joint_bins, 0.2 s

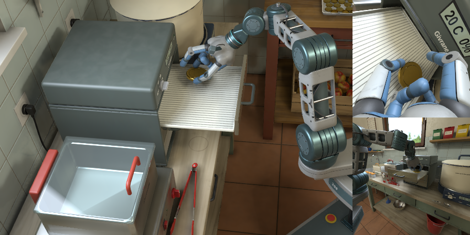R joints 27 80 12 94 -60 38 69, 323 -522 246, 59 -39 -70, -55 -84 1, 58, tips 0 -34 164, 62 0 157, 0 43 161, 23 0 99. Torso joints 566. Camera 1002 530 1326, -33 -61 -72, -82 56 -10

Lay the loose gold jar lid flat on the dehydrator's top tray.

109 132 116 146 140 124 125 68 128 128 128 128 128 128 128 128 128 128 128 128 128
